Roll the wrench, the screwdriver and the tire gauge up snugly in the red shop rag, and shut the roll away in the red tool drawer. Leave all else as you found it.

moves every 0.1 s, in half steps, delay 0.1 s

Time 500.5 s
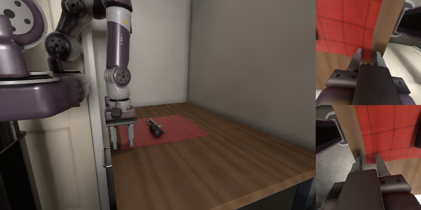C514 R468565368501600500595499531042e466438367 L449565423501600501405501469042e459439425

L500500500
R500500500
hold
hold
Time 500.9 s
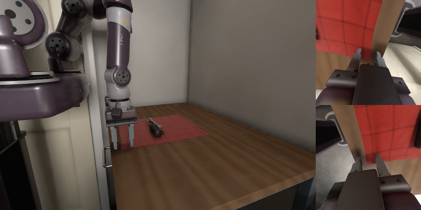C514 R469565368502600500595498531042e466438367 L449566424502600501405502469042e459439425

R498502499 L500504500
R498506499 L500506500
hold
hold
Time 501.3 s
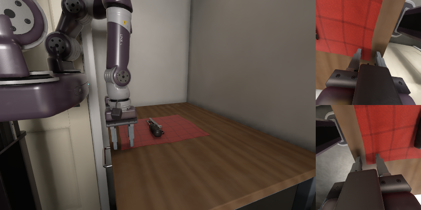C514 R469565368502600500595498531043e466438367 L449566424502600501405502469042e459439425

hold
R517506506 L517506506
R534506512499500502460 L532506511499500502460
R531506510499500502460 L531508510499500502460
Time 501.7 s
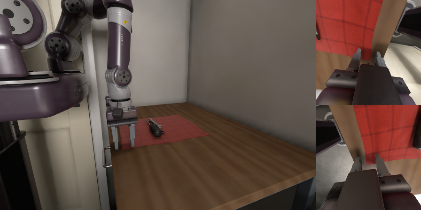C514 R470565369502600500595498531042e467439367 L451566424502600501405502469042e459439425

R513506502498500504469 L515508505499500502462
hold
R497508496
hold
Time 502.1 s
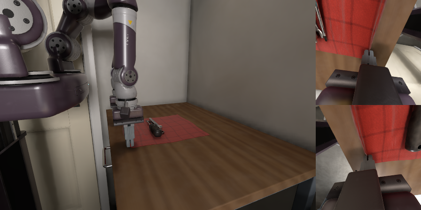C514 R474565370501600500595499531002e469439366 L454565425502600501405502469003e460439426

hold
hold
hold
hold
hold
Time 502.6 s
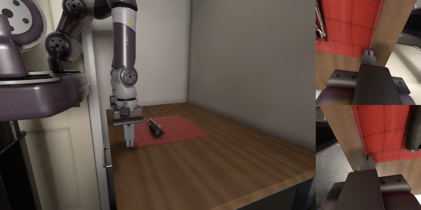C514 R474565370501600500595499530002e469439366 L454565425502600501405502469002e460439426

hold
L500508500500500500500
hold
hold
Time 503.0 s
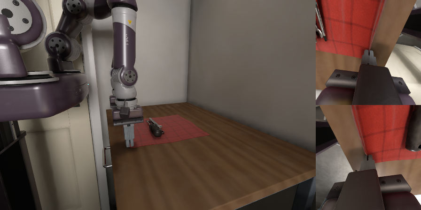C514 R474565370501600500595499530002e469439366 L454565425502600501405502469002e460439426

hold
hold
R500498500500500500500 L502500501
hold
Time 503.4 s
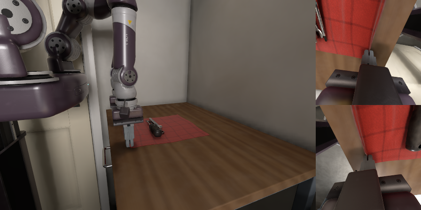C514 R474565370501600500595499530002e469439366 L454565425502600501405502469002e459438426

L500502500
hold
hold
hold
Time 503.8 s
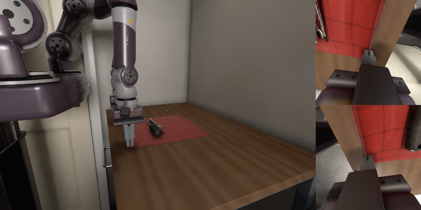C514 R474565370501600500595499530002e468438366 L454565425501600500405501469002e459439426

R508480502 L507478503
R520456505499500502500 L519456507499500502500
R531442510 L529440509
R538438514499498502500 L539432512
